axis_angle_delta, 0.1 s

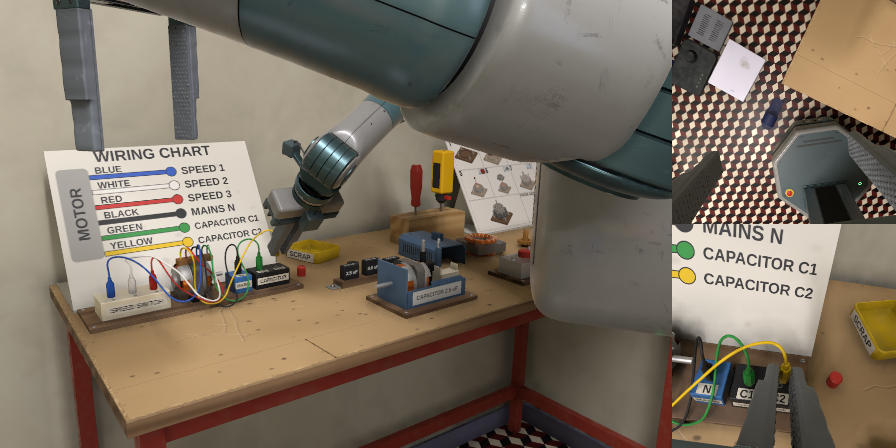R 612 -337 882, 59 -40 -71, -56 -83 0, 12. L 500 147 1133, 0 0 -100, 0 -100 0, 128. Base. Camera 100 611 1174, 37 -90 -22, -92 -38 0

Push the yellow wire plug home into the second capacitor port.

right position: 0.0 0.1 -0.5; gripper: 0.0
left position: 0.0 0.0 0.0
base: 0.0 0.0 0.0
